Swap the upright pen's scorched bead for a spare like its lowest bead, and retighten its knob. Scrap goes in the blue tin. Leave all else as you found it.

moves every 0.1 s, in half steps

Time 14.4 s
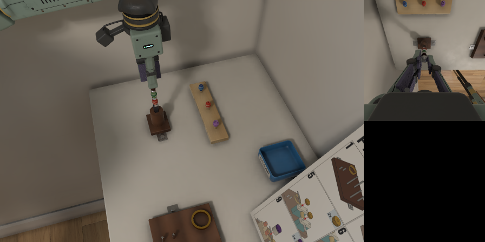C553 R477631378500600500523500403014e391597380

hold
R500500500500474500500
R500500500500430500500e492472491
R500500500500400500500
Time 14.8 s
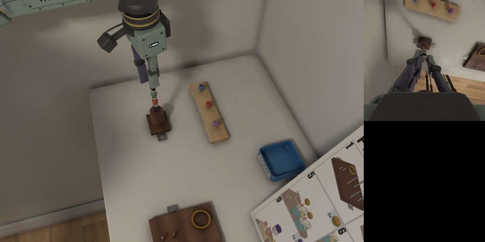C553 R477631378500600500554500416013e390594379

R500500500500392500500
R500500500500388500500
R500500500500386500500
R500500500500388500500e497486492
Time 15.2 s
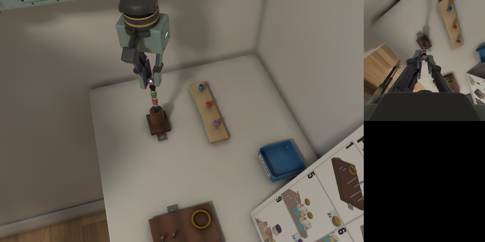C553 R477631378500600500598500482013e388587377

R500500500500388500500e500492496
R500500500500386500500e501502502
R500500500500386500500e502496499
R500500500500388500500e501504502
